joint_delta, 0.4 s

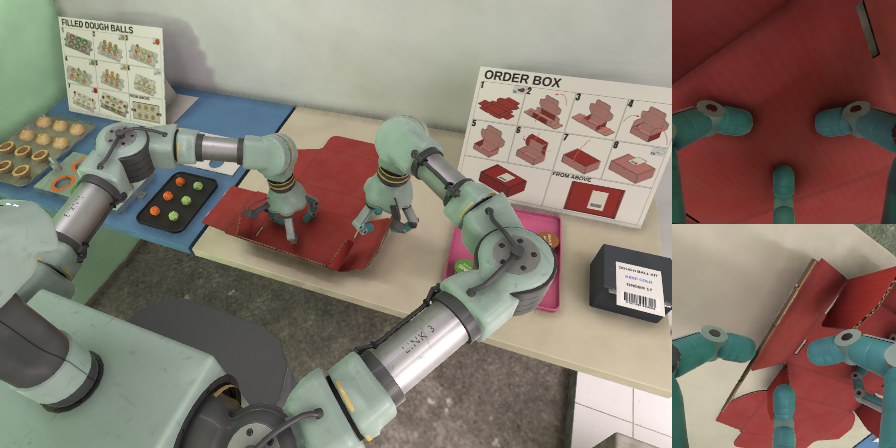R joints 100 40 -93 91 135 -102 -4, 533 -186 911, 1 18 -98, 5 98 18, 42, tips 0 -32 133, 24 14 132, -24 14 133. L joints 96 14 -107 81 125 -89 -2, 544 38 805, 1 -1 -100, 7 100 -1, 53, tips 0 34 134, 30 -17 135, -31 -18 135. Torso joints 249. Base. Camera -17 -370 1593, 58 30 -76, 37 -92 -8

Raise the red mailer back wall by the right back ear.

R501489522467458516476498t500503499i500500500m500500500 L477493491487484509495515t500504503i510488506m496499504 B500500500
